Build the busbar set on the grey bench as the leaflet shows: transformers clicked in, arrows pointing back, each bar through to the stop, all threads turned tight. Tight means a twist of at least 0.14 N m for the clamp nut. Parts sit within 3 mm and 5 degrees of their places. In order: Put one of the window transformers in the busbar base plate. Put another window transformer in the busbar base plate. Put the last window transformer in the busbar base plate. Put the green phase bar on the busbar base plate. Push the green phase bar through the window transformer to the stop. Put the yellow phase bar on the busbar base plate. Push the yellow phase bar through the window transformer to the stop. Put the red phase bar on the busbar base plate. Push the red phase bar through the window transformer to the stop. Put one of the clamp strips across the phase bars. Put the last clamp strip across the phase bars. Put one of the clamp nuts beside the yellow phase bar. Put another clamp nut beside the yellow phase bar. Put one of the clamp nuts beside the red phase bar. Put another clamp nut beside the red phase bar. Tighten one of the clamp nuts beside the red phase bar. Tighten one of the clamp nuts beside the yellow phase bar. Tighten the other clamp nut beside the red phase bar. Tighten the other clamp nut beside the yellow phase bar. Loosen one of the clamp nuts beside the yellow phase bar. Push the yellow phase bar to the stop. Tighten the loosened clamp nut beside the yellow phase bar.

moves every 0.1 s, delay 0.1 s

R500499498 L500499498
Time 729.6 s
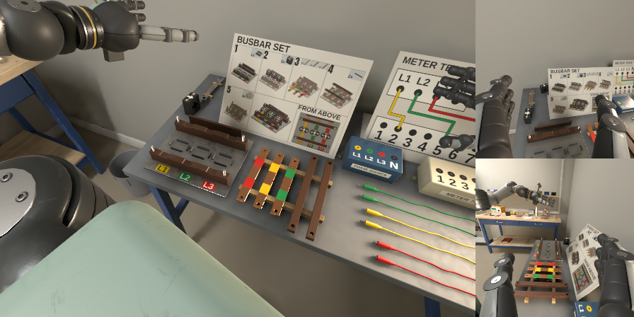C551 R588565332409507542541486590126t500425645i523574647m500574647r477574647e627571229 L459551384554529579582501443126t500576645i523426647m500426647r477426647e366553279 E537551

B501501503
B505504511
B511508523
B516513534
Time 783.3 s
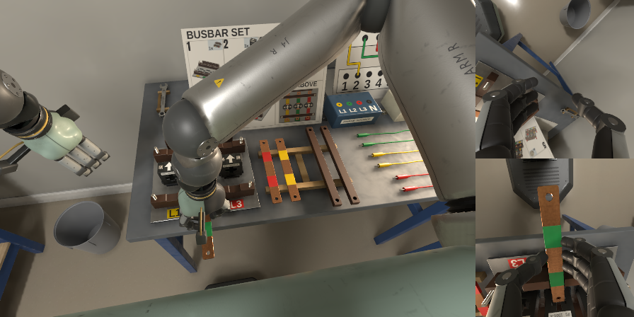C556 R478635305494600501401494484020t500481644i523518646m500518646r477518646e541528332 L412606331491594532426472562054t500537645i523465647m500465647r477465647e362526265 E491556

R499500511
R500499507
hold
hold
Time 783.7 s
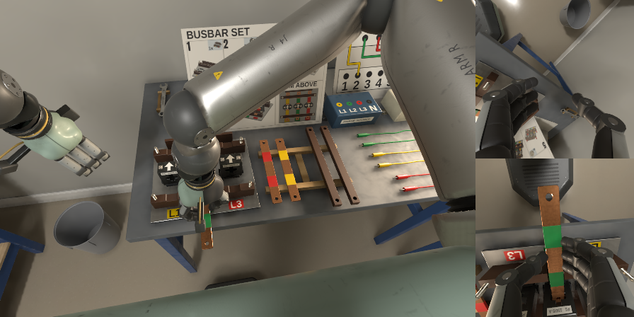C556 R477635309494600500401494484020t500481644i523518646m500518646r477518646e542529332 L412606331491594532426472562054t500537645i523465647m500465647r477465647e362526265 E491556

hold
hold
R501499499t500512496i500492498m500493498r500493498
Rt500504498i500497499m500498499r500498499
Rt500499500i500501500m500501500r500501500
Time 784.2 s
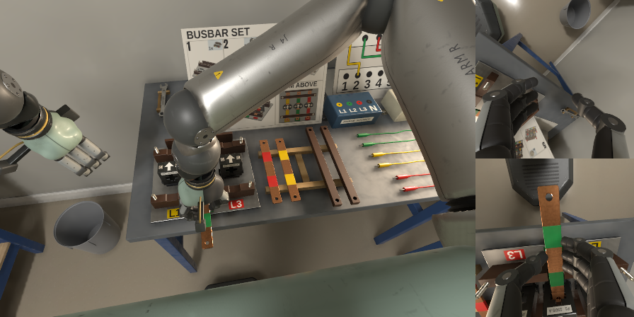C556 R477635309494600500401494484020t500480644i523518646m500518646r477518646e542529332 L412606331491594532426472562054t500537645i523465647m500465647r477465647e362526265 E491556

hold
Ri500501500m500501500r500501500
Rt500500499i500501500m500501500r500501500
Rt500497500i500503500m500503500r500503500
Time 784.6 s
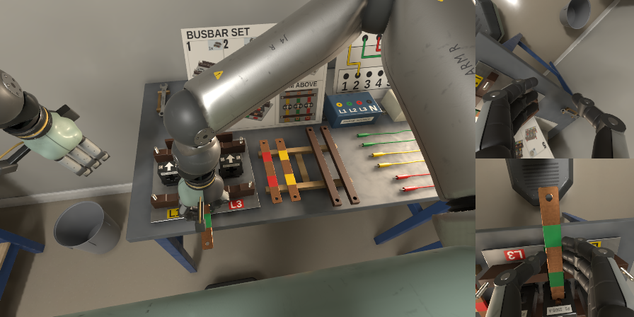C556 R477635309494600501401494484024t500478645i523520647m500520647r477520646e542529333 L412606331491594532426472562054t500537645i523465647m500465647r477465647e362526265 E491556

Rt500496500i500504500m500503500r500503500
Rm500503500r500503500
Rm500502500r500502500
R501500497m500502500r500502500
R503500486501500499500i500501500
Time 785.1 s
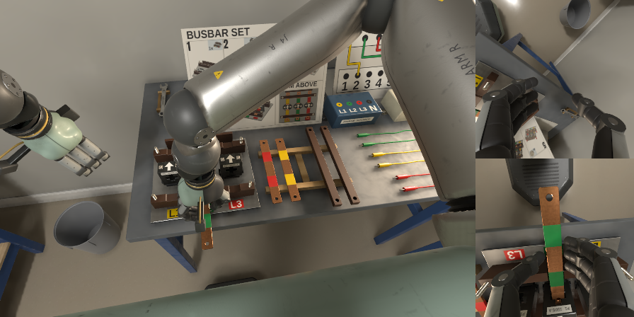C556 R477635309494600501401494484031t500475645i523523647m500523647r477523647e542529333 L412606331491594532426472562054t500537645i523465647m500465647r477465647e362526265 E491556

R504500474502500497500
R505501468502500497500e477498494
R505501467502500497500e475498493
R505501472501500497500e479500494
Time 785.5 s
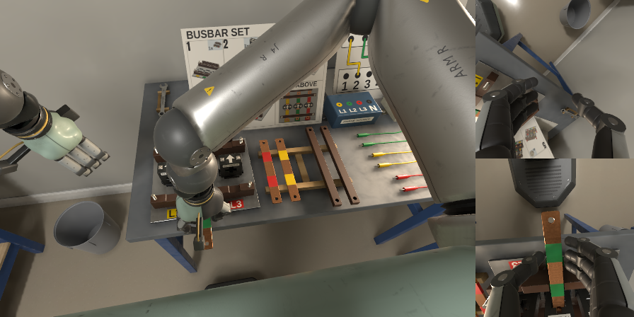C556 R478636301497600503401498484032t500475645i523524647m500524647r477524647e536528331 L412606331491594532426472562054t500537645i523465647m500465647r477465647e362526265 E491556

R504500479501501498500
R503500489
R502500497500500500500
hold
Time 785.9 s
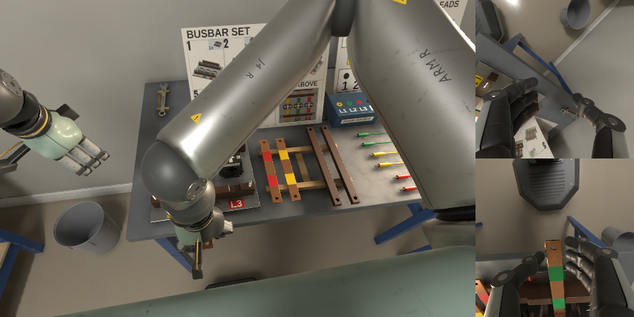C556 R479636292500600505401501485032t500475645i523524647m500524647r477524647e529528329 L412606331491594532426472562054t500537645i523465647m500465647r477465647e362526266 E491556

hold
Rt500501500i500498500m500498500r500498500
Rt500504500i500495500m500495500r500495500
Ri500495500
R501499499t500504500i500495500m500495500r500495500
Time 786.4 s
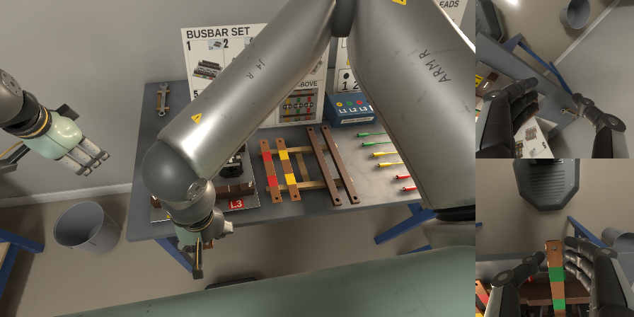C556 R480636292500600504401501485029t500475645i523522647m500523647r477523647e529528329 L412606331491594532426472562054t500537645i523465647m500465647r477465647e362526266 E491556

Rt500504500i500495500m500495500r500495500
Rt500501500i500495500m500495500r500495500
Ri500499500m500499500r500499500
Rt500506498i500498499m500498499r500498499
